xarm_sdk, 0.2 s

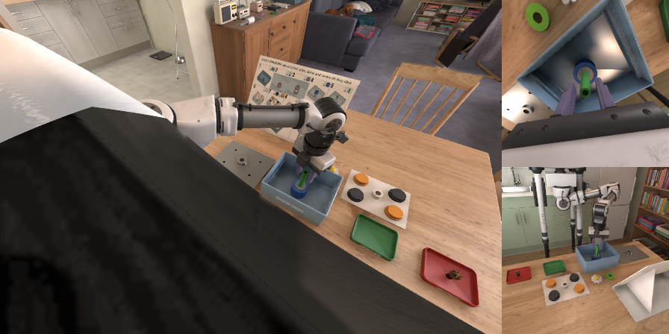R 616 134 110, 0 0 -100, -31 -95 0, 36. Base. Camera 230 47 589, 49 39 -78, 62 -78 0
arm.set_servo_cartesian([616.0, 134.4, 110.0, -179.9, -0.2, -17.8])
arm.set_gripper_position(279)
base.move(0.0, 0.0, 0.0)

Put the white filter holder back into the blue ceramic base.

arm.set_servo_cartesian([620.0, 130.0, 159.4, -179.8, -0.3, -17.8])
arm.set_gripper_position(395)
